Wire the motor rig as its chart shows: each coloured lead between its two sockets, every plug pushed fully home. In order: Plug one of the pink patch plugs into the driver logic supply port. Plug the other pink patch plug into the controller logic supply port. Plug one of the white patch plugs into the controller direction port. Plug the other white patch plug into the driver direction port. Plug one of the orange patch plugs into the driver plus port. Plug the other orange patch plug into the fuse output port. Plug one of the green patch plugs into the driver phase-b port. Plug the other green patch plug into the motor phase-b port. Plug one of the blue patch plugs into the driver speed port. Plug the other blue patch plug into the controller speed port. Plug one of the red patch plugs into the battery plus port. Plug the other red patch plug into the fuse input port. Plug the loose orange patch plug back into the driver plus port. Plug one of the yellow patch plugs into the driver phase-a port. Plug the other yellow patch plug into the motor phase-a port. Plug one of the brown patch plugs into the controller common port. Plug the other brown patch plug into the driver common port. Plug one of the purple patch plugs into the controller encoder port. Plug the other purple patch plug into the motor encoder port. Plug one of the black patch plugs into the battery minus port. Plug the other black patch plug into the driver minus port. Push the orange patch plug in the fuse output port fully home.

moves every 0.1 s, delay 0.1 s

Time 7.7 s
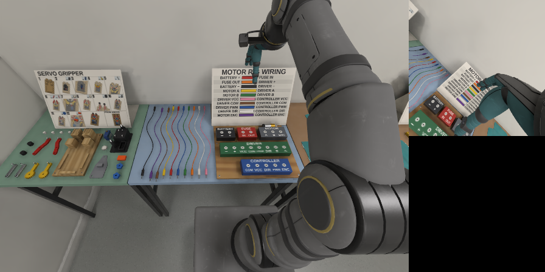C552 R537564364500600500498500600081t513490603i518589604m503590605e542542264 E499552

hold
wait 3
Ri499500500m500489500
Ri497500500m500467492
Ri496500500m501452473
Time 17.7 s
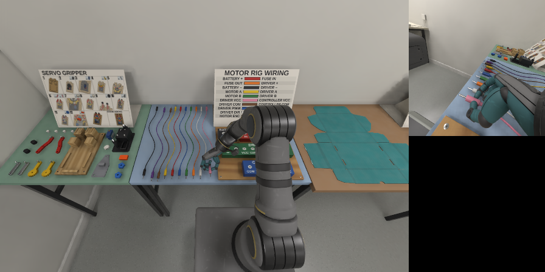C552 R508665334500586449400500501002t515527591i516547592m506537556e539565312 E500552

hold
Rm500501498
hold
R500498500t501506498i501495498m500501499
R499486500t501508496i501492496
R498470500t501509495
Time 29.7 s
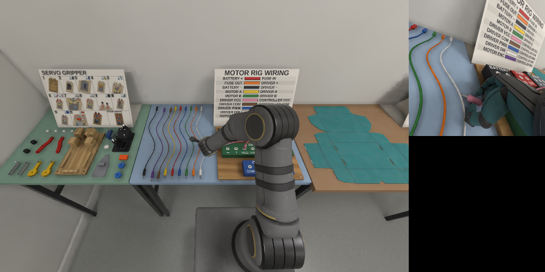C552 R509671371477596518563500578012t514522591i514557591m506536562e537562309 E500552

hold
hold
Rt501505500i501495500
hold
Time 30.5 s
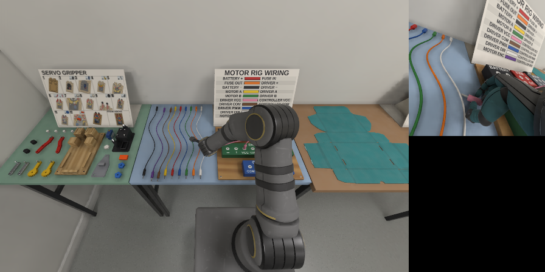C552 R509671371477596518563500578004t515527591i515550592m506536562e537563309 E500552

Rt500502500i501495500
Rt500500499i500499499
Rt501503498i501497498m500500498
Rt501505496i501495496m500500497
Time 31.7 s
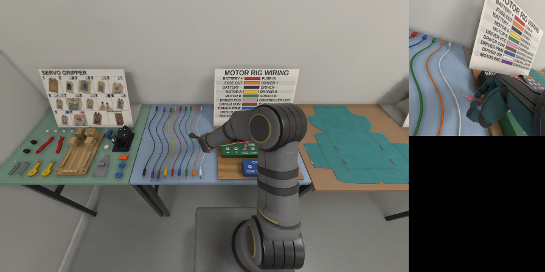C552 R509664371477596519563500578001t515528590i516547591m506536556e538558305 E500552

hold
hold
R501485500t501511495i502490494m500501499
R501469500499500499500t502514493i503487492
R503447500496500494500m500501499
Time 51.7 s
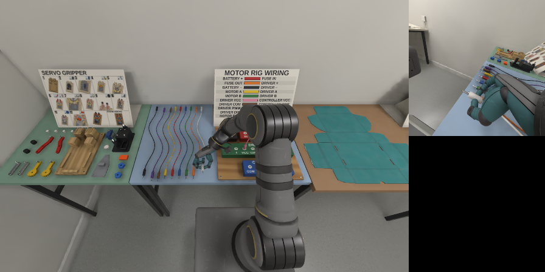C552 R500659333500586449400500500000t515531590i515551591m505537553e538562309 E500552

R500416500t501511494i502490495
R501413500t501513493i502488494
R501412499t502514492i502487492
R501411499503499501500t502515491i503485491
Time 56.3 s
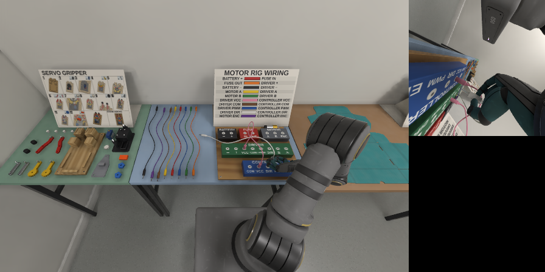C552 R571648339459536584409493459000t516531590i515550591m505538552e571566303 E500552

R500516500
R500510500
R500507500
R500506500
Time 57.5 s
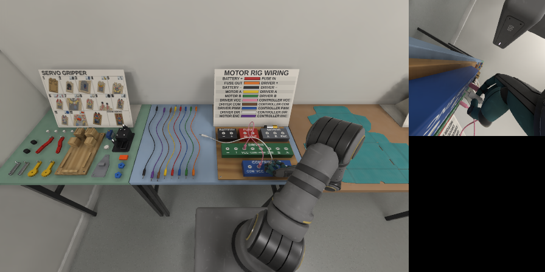C552 R571655339461533586409499459000t516532590i515550591m505538552e573569305 E500552

R500502501495500497500i503487492
R500504501490500495500t501509496i502491495
R500505501486499493500
R500507501483499492500t502510495i502489494
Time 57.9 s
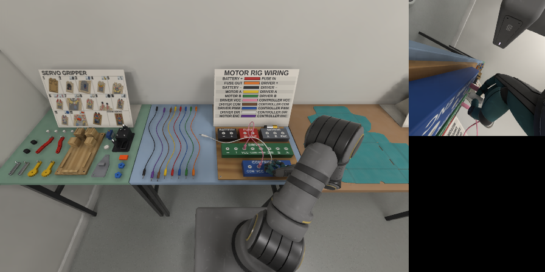C552 R571655339462539584409499459000t515532590i515550591m505538552e572569305 E500552

R500508502483499492500t502512493i502487492
R500510501483500492500t503514492i503486491
R500512502488500494500t503516491i503485490
R500513501492500496500t504516491i502484490
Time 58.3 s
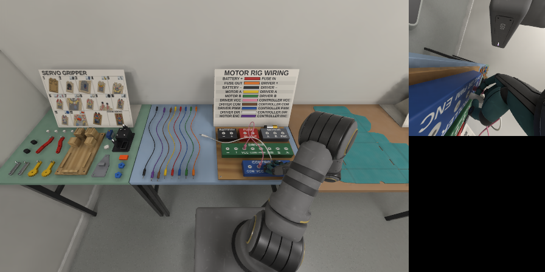C552 R571658339466558574409499459000t514532589i516550590m505538552e566565306 E500552

R500511501
R500508500
Rt504516491
hold
hold
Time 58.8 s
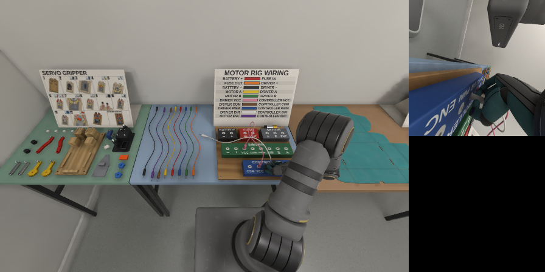C552 R572660339467561572409499459000t511532589i515550590m505538552e566566307 E500552

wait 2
R500505501500498499500t503508496i502491496
R500503501500496499500t501500500i500499500
R500502501500494500500t500499500i500501500
R500500502501493500500t501499500i500502500
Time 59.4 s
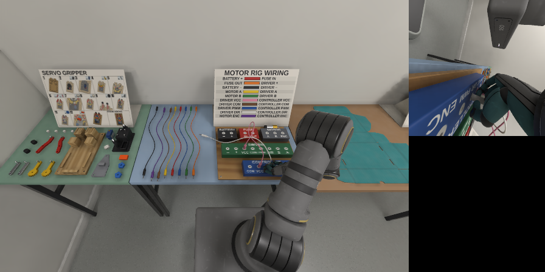C552 R572660338465561571410500456002t511531589i515551591m505538552e566566307 E500552

R499499502501497500500t501499500
R499499502501501500500t500497501i499502500
R499499501500505500500t501490502i499509500m500498503
R500498500500506500500t502488500m500498508
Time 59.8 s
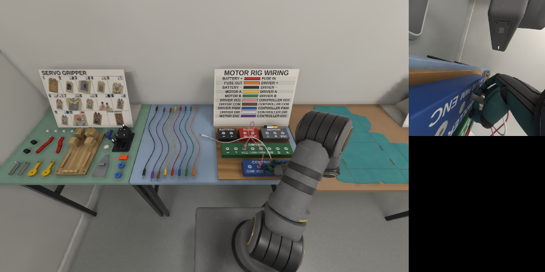C552 R571660338463561571411500454005t511529590i515553591m505538552e566566307 E500552

R502494497t502490500i499507500m500497509
R504488493m500500510
R506475487m500501508
R506462484499502502500t501500501m500501504
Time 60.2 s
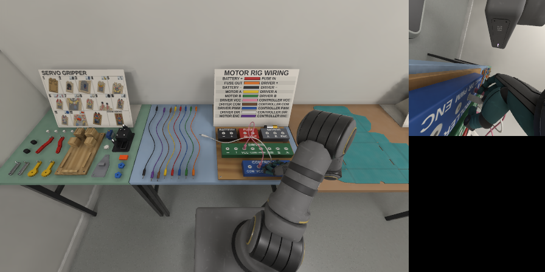C552 R572657337467561572409500458019t513518590i514561591m505536563e565563304 E500552

R498449492494509506500m500501500
R486443504488517512500m500500498
R471450519483524517500
R461462529481529520500
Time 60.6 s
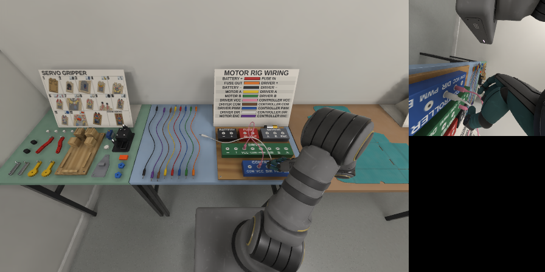C552 R570641336472565571405488472019t514518591i514561591m505537563e559553294 E500552

R456475535480530522500
R455483537479531522500
R456488536479531522500
R457490535479531522500
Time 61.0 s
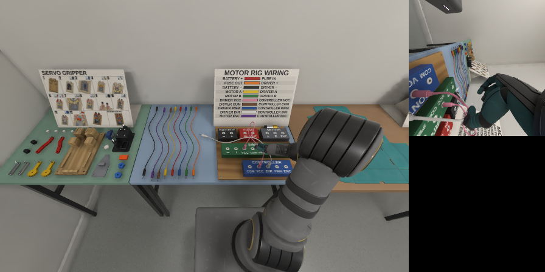C552 R556634347478574563407465509018t514518591i514561591m505536562e551548287 E500552

R459493534479531522500
R459496534479531521500
R460499533479531521500
R461502533479532521500
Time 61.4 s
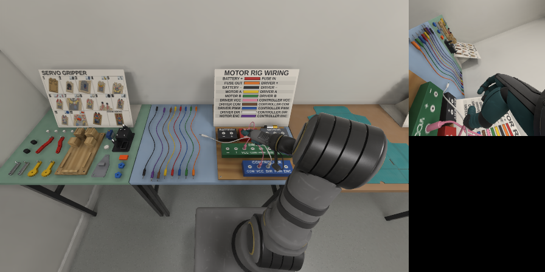C552 R545633356479582554423453543018t514518591i514561591m505536562e548546283 E500552

R461505532479532521500
R462508532479532521500
R461512532479532521500
R461514532479531521500
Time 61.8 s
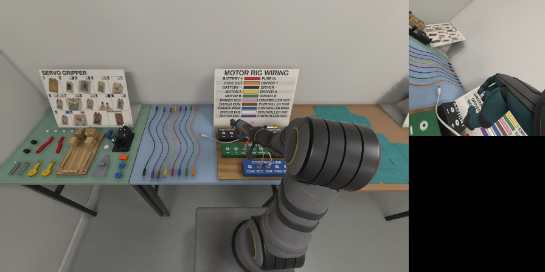C552 R532635367476588540459453578018t514518591i514561591m505536562e542545282 E500552

R461517533479531521500
R460519533479531521500
R459524534479532520500
R459530533479532520500
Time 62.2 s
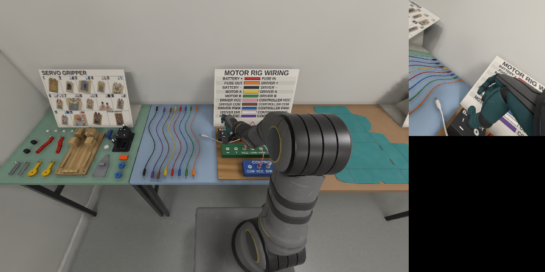C552 R521639375468590531492465593018t514518591i514561591m505536562e539547286 E500552

R460541531479531520500
R463551527480530520500
R471558520483524517500
R481559513488518512500
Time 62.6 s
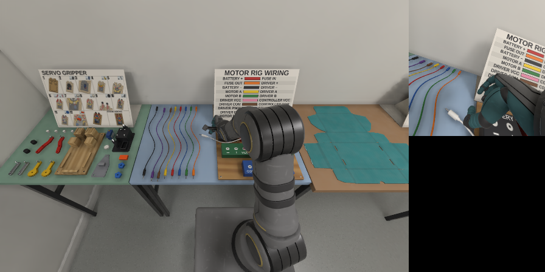C552 R507653385456587522532492594018t514518591i514561591m505536562e528556300 E500552

R489550507493511507500
R495538503
R498522501
R500511500
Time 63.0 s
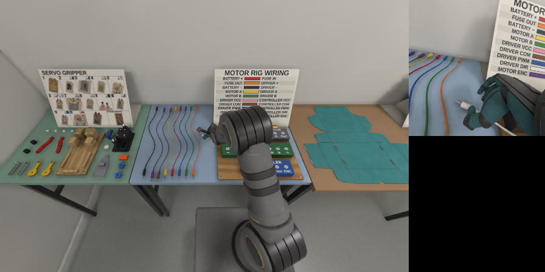C552 R504667387453586521541500591018t514518591i514561591m505536562e524564307 E500552

hold
hold
hold
R496506501499499498500
R493512501499499497500
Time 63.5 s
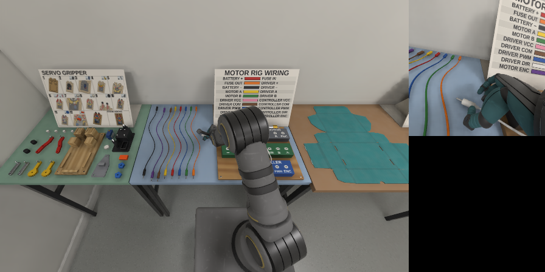C552 R504668387453586521541500591018t514518591i514561591m505536562e523565308 E500552

R492514501
R495512501499500498500
R499507500
hold
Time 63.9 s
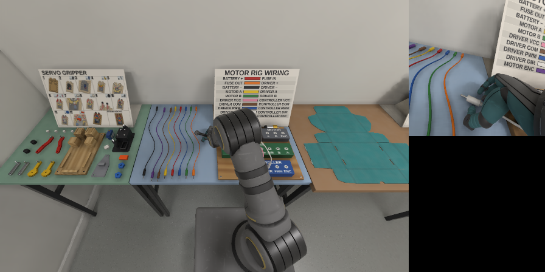C552 R502672387455587520541500591018t514518591i514561591m505536562e520568309 E500552

hold
hold
R500500500
hold
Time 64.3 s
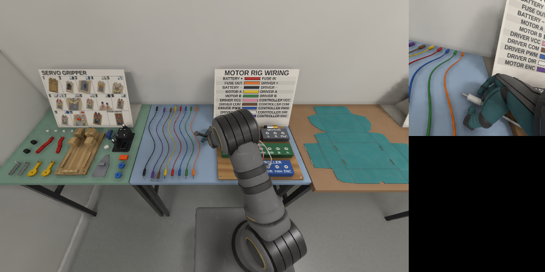C552 R502672387455587520541500591018t514518591i514561591m505536562e520568309 E500552

Rt500503500i500498501
Rt500505500i500496501
Ri500495501
Ri501495500
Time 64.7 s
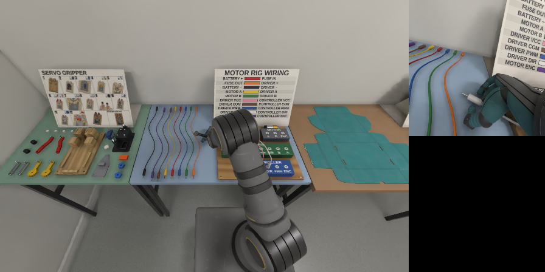C552 R502672387455587520541500591014t514521591i514559592m505536562e519568309 E500552

Ri501494500
Rt501501500i501494500
Rt501502500i501494500
Rt500503500i500494500
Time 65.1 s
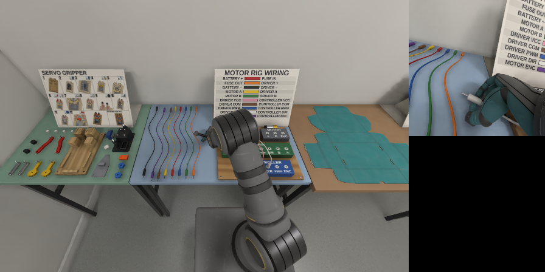C552 R502672387455587520541500591009t514523591i515552592m505536562e519568309 E500552

Rt500503500i500494500
Rt500503500i501494500
Rt500503499i501494499
Rt500501499i501497498
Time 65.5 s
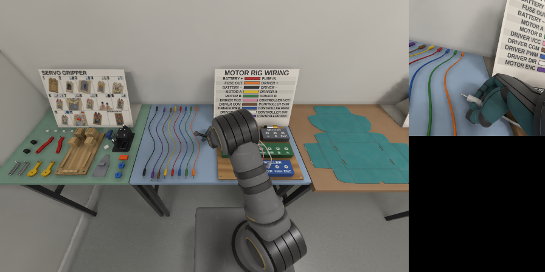C552 R502672387455587520541500591004t515526591i515547593m505536562e519568309 E500552

Rt501505497i501495496m500500498
Rt501509495i501492494m500500497
R501499500
R501495500t501510496i502491495m500500497
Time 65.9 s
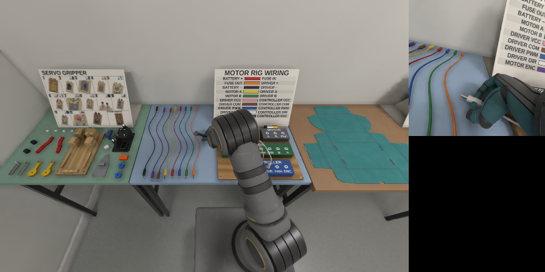C552 R502672387455587520541500591002t515526590i516546592m505536561e519568309 E500552

R501490500m500500497
R501483500
R501478500m500500497
R501481500
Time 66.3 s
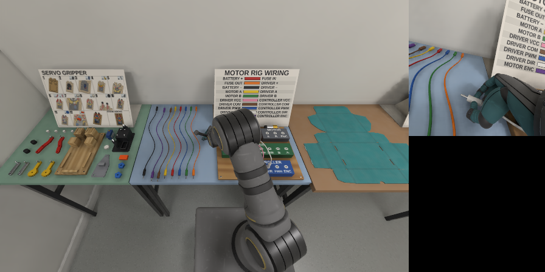C552 R502670387456587520541500591002t514527590i516545592m505536557e520566308 E500552

hold
Rm500500498
hold
hold
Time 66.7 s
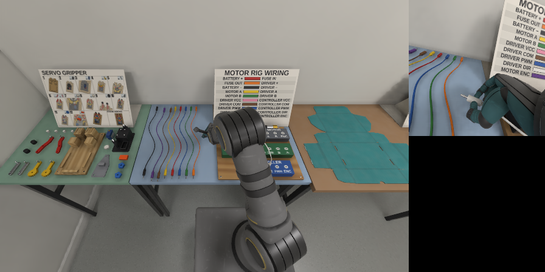C552 R502666387455587520541500591002t514527590i516545592m505537555e521563306 E500552

R500485501t502512495i502489494m500501499
R501468500501499499500t503517490i504484489
R502447500504495495500t503519490i504483488
R506433498508489490500t503520489i504482487
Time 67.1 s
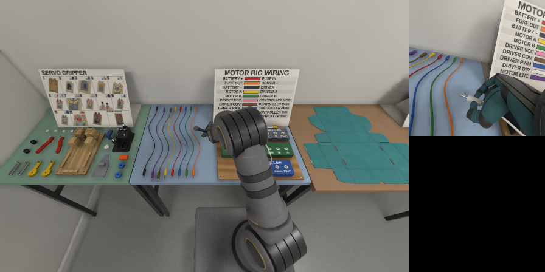C552 R502661387456587520540499592002t515527590i516545592m505537553e522559302 E500552

R514430495513481484500
R524434492517476479500
R534445489520472475500
R541456487521471474500e530479468
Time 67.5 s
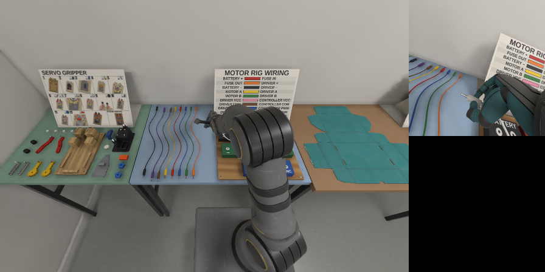C552 R505642386465590524524484596001t515527591i516545592m505537553e527551293 E500552

R545467486522470474500
R547476484521470474500
R548482483521470474500
R547486482521470474500
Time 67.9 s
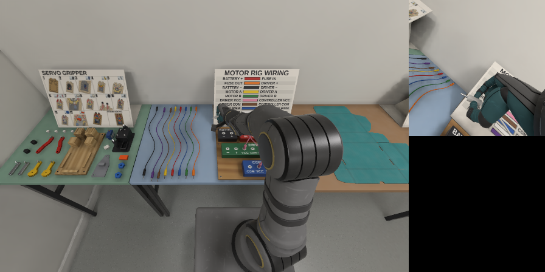C552 R521629382483590539482458589001t515527591i516545592m505537553e538545282 E500552

R547490482521470474500
R547492482521470473500
R548494482521470473500
R549496482521470473500
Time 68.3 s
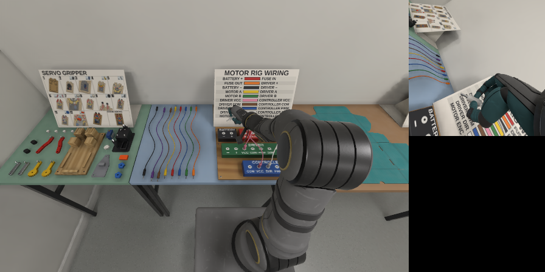C552 R536625377493583556443451566001t515528591i516545592m505537553e542545281 E500552

R551498482521470474500
R553501482521470474500
R555504481521470474500
R558507480521470473500
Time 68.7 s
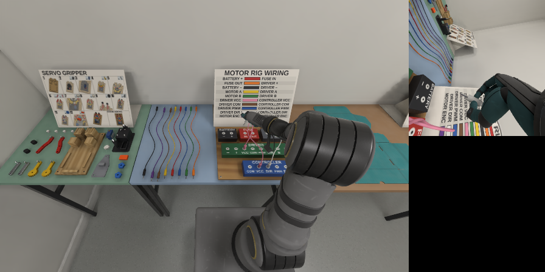C552 R551624372494570572414460532001t515528591i516545592m505537553e546547287 E500552

R562513478521470473500
R564521477520471475500
R556535480515478481500
R543547485510486488500e529538540
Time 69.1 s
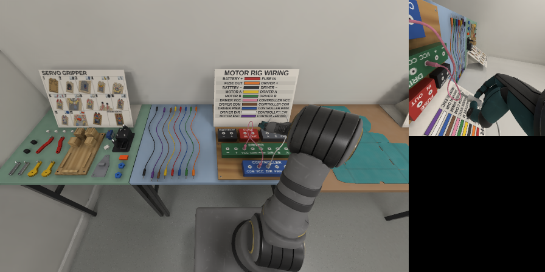C552 R567627366488556582402481499001t515528591i516545592m505537553e552552295 E500552

R526547491
R513540495
R505526498
hold
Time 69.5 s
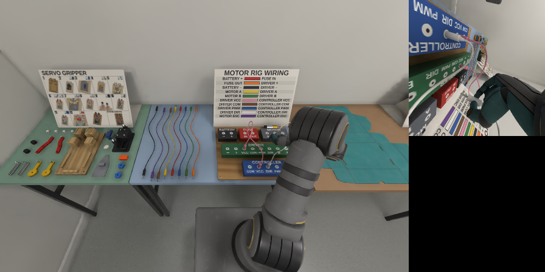C552 R578641362483550585401492485001t515528591i516545592m505537553e560564307 E500552

hold
hold
hold
hold
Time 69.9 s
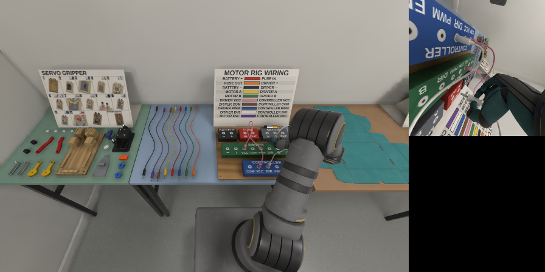C552 R579644362484550585401492486001t515528591i516545592m505537553e561564307 E500552

hold
R500508499504500501500
R501517498509500503500
R501525497513500504500
R502526498514500505500
R501522498510500503500
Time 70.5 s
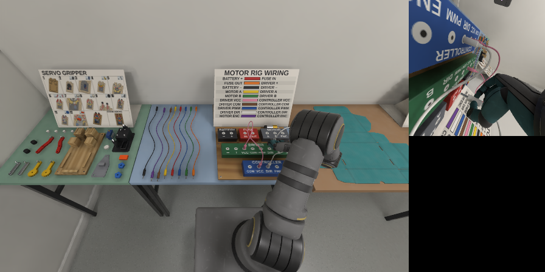C552 R579647362483544588402491485001t515528591i516545592m505537553e564568309 E500552

R501516499506500502500
R500510499
R500507500
R500506500
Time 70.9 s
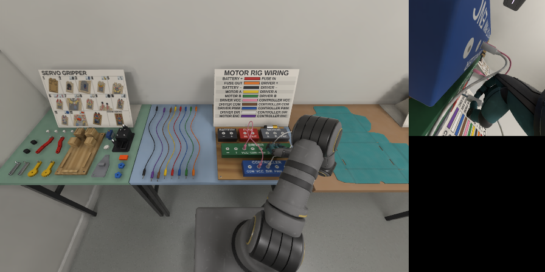C552 R579653361481535592402489484001t515528591i516545592m505537553e568574312 E500552

R500506500
hold
hold
hold
